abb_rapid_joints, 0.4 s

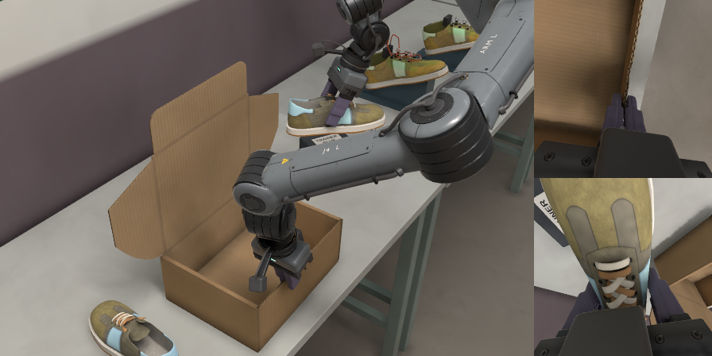R joints 87 17 -125 129 -63 -48 3, 324 -79 215, 39 10 -92, -25 97 1, 59. L joints 56 54 -87 78 -66 4 -15, 412 351 107, -18 -26 -95, -82 57 0, 6. Torso joints 581. Base. Camera 437 1156 930, 2 -81 -59, -100 -2 0
T_ROB_R: MoveAbsJ [87.3,17.5,-125.1,129.4,-63.3,-47.5,2.9], vmax, fine, tool0;
T_ROB_R: g_MoveTo 59.1;
T_ROB_L: MoveAbsJ [56.5,54.2,-87.5,77.7,-65.7,4.4,-14.5], vmax, fine, tool0;
T_ROB_L: g_MoveTo 6.5;
Set_torso [581.2];
Set_base [0.0,0.0,0.0];

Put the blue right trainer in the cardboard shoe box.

T_ROB_R: MoveAbsJ [89.2,18.0,-121.7,124.9,-56.6,-37.8,-15.5], vmax, fine, tool0;
T_ROB_R: g_MoveTo 49.6;
T_ROB_L: MoveAbsJ [52.1,52.7,-84.1,89.7,-62.9,-3.7,3.3], vmax, fine, tool0;
T_ROB_L: g_MoveTo 3.8;
